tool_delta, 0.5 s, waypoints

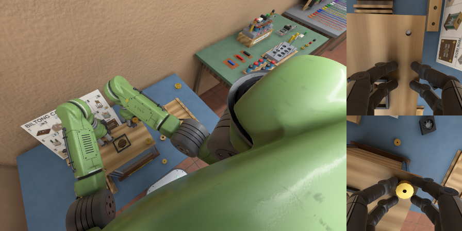R -200 638 319, 0 100 0, 58 0 81, 20, tips 19 -18 147, 18 18 147, -18 18 147, -18 -18 147. L -330 642 227, -1 100 1, -57 -2 82, 20, tips 18 18 146, 18 -18 147, -18 -18 147, -18 17 146. Base. Camera 1656, 0 88 48, 100 0 0

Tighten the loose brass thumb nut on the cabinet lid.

R502501504500500469486t500507499i500494499m500494499r500506499 L501498515500501500514t500500500i500486504m500501502r500500500 B500500500
